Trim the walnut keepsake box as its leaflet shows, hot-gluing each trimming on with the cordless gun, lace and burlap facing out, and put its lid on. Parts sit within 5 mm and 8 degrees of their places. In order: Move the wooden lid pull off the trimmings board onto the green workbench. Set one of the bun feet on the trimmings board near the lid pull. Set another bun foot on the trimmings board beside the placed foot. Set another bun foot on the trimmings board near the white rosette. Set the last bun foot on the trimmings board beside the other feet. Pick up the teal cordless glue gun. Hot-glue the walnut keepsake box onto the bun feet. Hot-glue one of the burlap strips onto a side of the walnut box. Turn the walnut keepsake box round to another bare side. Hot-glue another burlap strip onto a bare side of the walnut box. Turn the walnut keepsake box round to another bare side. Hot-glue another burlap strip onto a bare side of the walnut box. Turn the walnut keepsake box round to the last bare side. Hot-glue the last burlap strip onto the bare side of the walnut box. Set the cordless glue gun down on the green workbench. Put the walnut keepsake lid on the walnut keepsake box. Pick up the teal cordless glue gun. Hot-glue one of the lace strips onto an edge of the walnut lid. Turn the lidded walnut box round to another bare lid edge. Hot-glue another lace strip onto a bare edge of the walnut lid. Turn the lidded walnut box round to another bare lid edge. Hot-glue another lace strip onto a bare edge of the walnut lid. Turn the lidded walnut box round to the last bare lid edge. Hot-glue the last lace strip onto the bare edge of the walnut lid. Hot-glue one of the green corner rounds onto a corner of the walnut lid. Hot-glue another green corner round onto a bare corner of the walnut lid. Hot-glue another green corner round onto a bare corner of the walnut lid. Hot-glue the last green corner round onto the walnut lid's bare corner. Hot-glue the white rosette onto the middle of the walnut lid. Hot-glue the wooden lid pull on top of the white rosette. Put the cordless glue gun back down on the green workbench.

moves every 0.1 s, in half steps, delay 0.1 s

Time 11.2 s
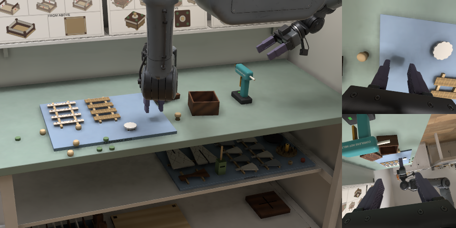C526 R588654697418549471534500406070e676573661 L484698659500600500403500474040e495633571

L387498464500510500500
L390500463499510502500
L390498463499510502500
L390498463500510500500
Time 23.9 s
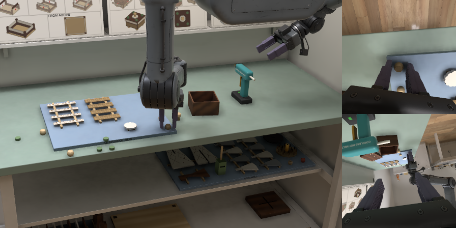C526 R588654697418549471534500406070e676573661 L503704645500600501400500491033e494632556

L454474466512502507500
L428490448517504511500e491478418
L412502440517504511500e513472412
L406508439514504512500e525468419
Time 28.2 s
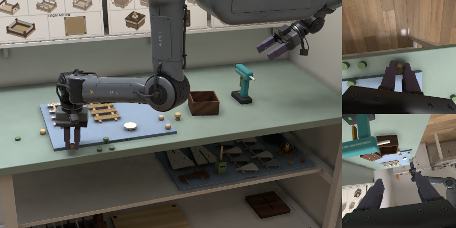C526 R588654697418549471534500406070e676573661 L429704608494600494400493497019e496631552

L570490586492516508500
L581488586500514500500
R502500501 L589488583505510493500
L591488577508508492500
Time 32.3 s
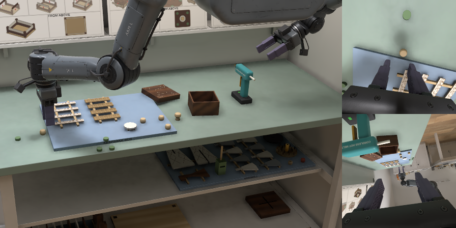C526 R588654697418549471534500406070e676573661 L400700634501600499464501593040e463627581

L484506498501506503500
hold
hold
hold
hold
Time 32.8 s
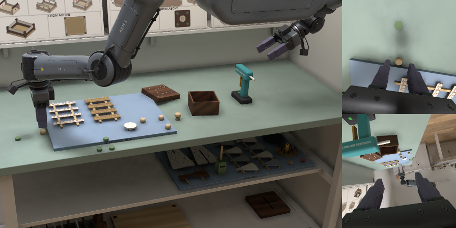C526 R588654697418549471534500406070e676573661 L398700634500600500466500594040e461626580

hold
L500508500
L500518500
L500530500
L498536499
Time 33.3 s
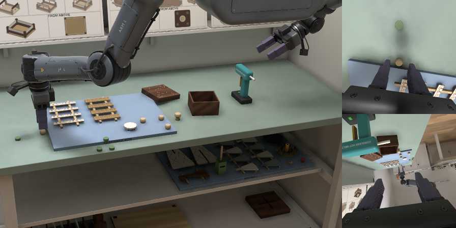C526 R588654697418549471534500406070e676573661 L398703634500600500466500594040e459626579

L498532499
L500522500
L500512500
hold
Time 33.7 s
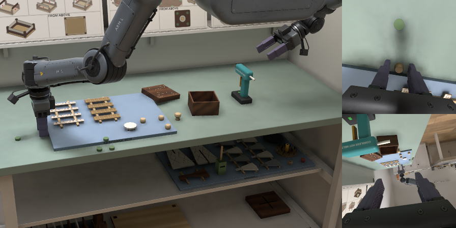C526 R588654697418549471534500406070e676573661 L398709634500600499466501594040e457625579

hold
L500498500503498499460
hold
L500500500500500500500
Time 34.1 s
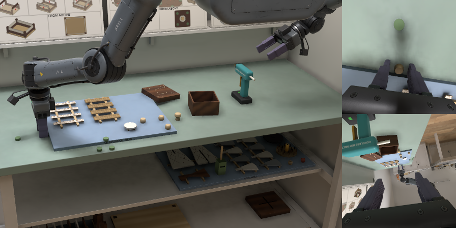C526 R588654697418549471534500406070e676573661 L397709634500600501465500594040e457625579

hold
L500500500
hold
hold
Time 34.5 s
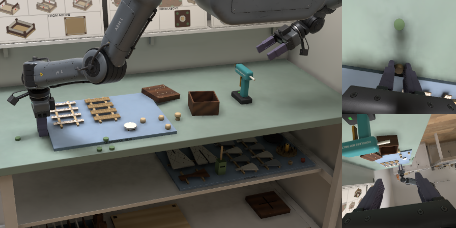C526 R588654697418549471534500406070e676573661 L398709634500600500466500594019e457625579

hold
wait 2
L502492501
L504482500
L523476497505500504500e543520481
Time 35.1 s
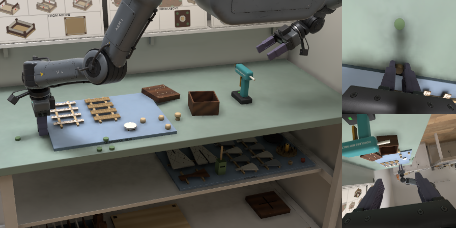C526 R588654697418549471534500406070e676573661 L398708634500600500465500594019e458625579

L546474493509502510500
L580482490514502514500
L600486494515500515500
L614490498513500510500
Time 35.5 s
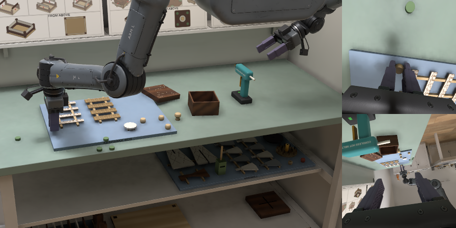C526 R588654697418549471534500406070e676573661 L413703632490599509467488594019e476631565

L616490503510500506500
L616488507507500505500
L618490508503500503500e535488437
L617492510
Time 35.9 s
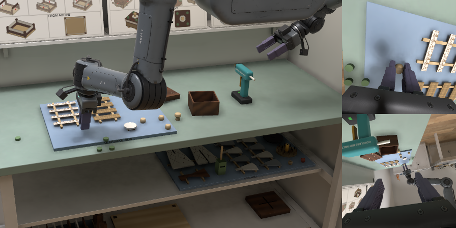C526 R588654697418549471534500406070e676573661 L439700634486598514467482593019e487630549

L616492512499498497500
L616494512494498493500
L618498512491500490500
L618502512488500486500
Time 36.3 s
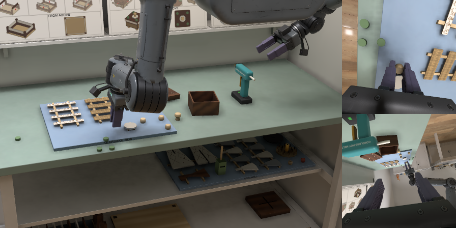C526 R588654697418549471534500406070e676573661 L465699636489599511466486593019e487628544

L612506512485500485500
L589516511486502488500
L564526507489502489500
L533530503494500493500
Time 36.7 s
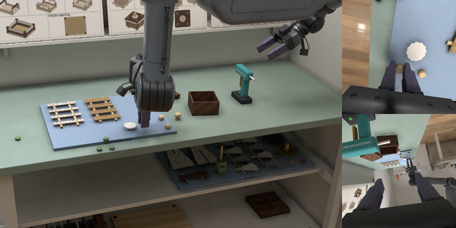C526 R588654697418549471534500406070e676573661 L485702639499600501466499594019e493631550

L511528500
L498516499
L498506499500500500514
hold
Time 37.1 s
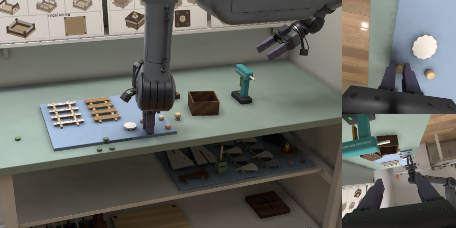C526 R588654697418549471534500406070e676573661 L486706639500600500466500594019e492631552

hold
hold
hold
hold
